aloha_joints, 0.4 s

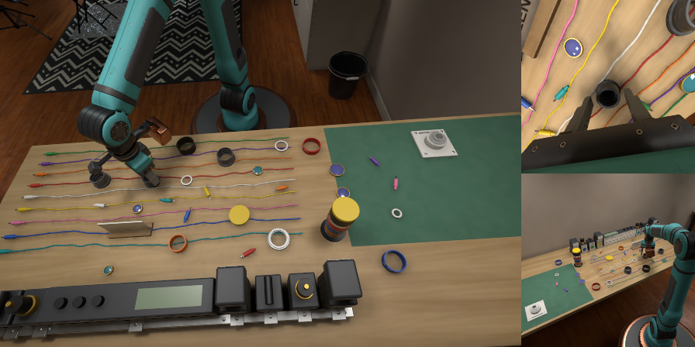R joints 23 1 117 0 63 -167, 578 -222 799, 0 0 -100, -59 -81 0, 56. Base. Camera 961 160 1432, -52 -5 -85, -2 100 -5
[0.406, 0.011, 2.034, 0.002, 1.094, -2.923, 0.51, 0.000, 0.000, 0.000]

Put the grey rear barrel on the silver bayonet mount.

[0.407, 0.016, 2.043, 0.003, 1.080, -2.924, 0.51, 0.000, 0.000, 0.000]
